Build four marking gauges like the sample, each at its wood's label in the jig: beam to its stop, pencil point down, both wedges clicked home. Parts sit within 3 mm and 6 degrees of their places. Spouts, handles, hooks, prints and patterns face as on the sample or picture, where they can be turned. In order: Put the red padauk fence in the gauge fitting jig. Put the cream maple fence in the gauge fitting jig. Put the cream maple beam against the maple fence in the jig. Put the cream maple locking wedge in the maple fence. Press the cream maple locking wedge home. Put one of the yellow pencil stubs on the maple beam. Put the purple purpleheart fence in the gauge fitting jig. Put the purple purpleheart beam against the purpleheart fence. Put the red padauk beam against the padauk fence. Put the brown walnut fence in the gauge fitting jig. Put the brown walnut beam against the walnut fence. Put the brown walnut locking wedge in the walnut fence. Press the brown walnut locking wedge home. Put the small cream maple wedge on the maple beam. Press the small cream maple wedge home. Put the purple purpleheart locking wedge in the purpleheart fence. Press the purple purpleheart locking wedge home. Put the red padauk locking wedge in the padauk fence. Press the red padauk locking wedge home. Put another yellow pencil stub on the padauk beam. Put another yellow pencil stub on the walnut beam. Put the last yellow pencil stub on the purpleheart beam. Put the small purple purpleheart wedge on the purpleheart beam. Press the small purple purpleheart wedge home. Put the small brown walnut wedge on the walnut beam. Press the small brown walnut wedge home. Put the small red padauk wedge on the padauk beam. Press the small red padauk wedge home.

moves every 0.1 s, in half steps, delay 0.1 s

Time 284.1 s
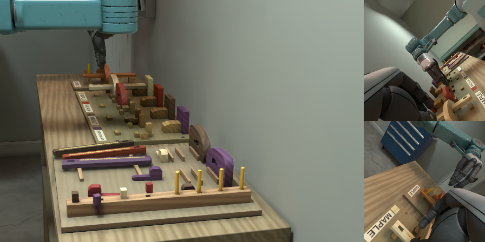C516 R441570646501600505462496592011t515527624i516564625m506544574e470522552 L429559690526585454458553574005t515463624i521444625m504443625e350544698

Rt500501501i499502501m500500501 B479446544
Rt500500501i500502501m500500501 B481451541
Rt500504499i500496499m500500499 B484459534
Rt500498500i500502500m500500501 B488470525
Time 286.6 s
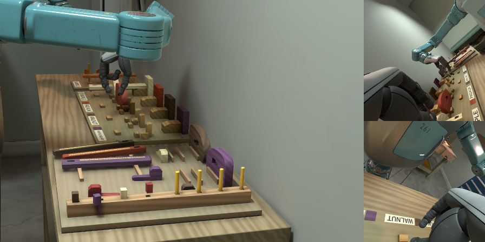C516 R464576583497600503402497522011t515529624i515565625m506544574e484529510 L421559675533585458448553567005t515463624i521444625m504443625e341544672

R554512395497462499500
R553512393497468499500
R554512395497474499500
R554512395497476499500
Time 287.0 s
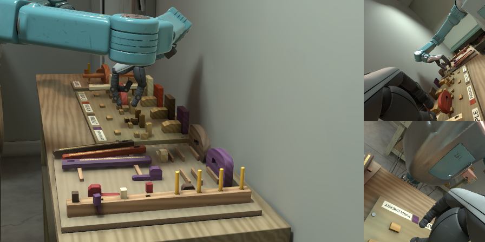C516 R475578561497600502400497498011t515529624i515565625m506544574e482529498 L421559675533585458448553567005t515463624i521444625m504443625e341544672

R554512395497478499500
R554512395497478497500
R554514395497480497500
R554514395497480499500
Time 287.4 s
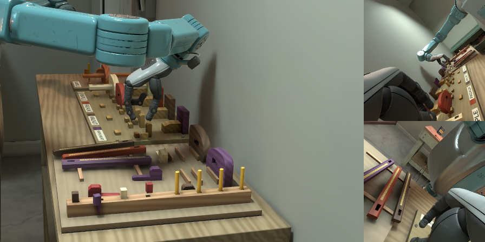C516 R486580540498600501402498483011t515529624i515565625m506544574e477528487 L421559675533585458448553567005t515463624i521444625m504443625e341544672

R551512399497480499500
R545510412497482499500
R536508426497484497500
R526506448499488498500
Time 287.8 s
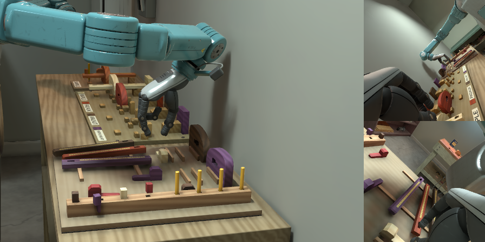C516 R495583521498600500405498470011t515529624i515565625m506544574e474527480 L421559675533585458448553567005t515463624i521444625m504443625e341544672

R517504469499494498500
R507502486
hold
R500500500
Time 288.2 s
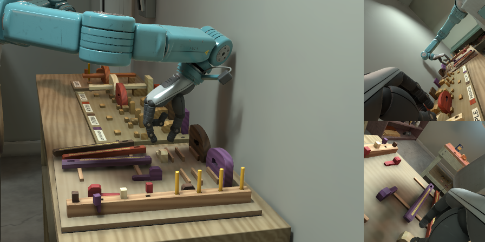C516 R497583517498600499405498468011t515529624i515565625m506544574e473527479 L421559675533585458448553567005t515463624i521444625m504443625e341544672

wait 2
R501506502500498500500
R501514502
R500526500
R500534500
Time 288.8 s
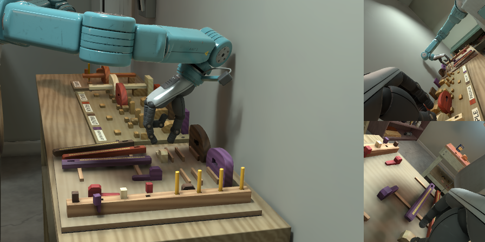C516 R497585517498600499406498467011t515529624i515565625m506544574e473527480 L421559675533585458448553567005t515463624i521444625m504443625e341544672

R500530500
R500520500
hold
hold
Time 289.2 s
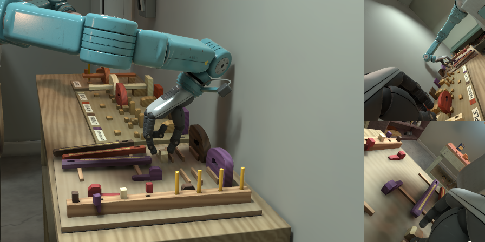C516 R497590517498600499406498467011t515529624i515565625m506544574e474528480 L421559675533585458448553567005t515463624i521444625m504443625e341544672

hold
Rt500504500i500495500
R500500500
Rt500504500i501495500
Rt500503500i501495500
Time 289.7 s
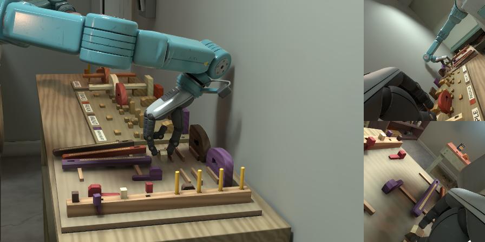C516 R497590517498600499406498467006t515532624i515561625m506543574e474528480 L421559675533585458448553567005t515463624i521444625m504443625e341544672

Rt499501500i500497500
Rt500502499i500496498m500500499
Rt501506498i501494497m500500497
Rt501506498i501495498
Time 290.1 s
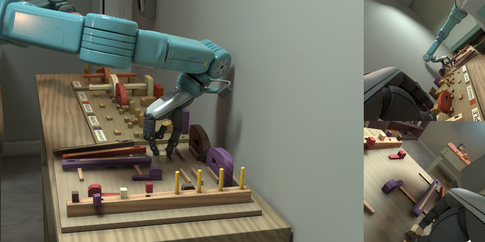C516 R497590517498600499406498467004t515532624i516559625m506544574e474528480 L421559675533585458448553567005t515463624i521444625m504443625e341544672

Rt501507498i501495499m500500497
Rm500500497
Rm500500497
Rm500500497
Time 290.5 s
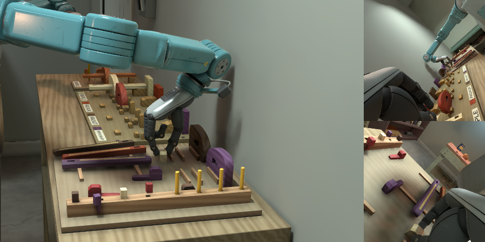C516 R497590517498600499406498467003t515533624i516559625m506544570e474528480 L421559675533585458448553567005t515463624i521444625m504443625e341544672

hold
R499498503m500500497
R495484513500504500500 L500502504503494503500
R488466529500508500500 L498504512507486506500
R476440556500518500500t501505499m500501498 L497510523514474512500
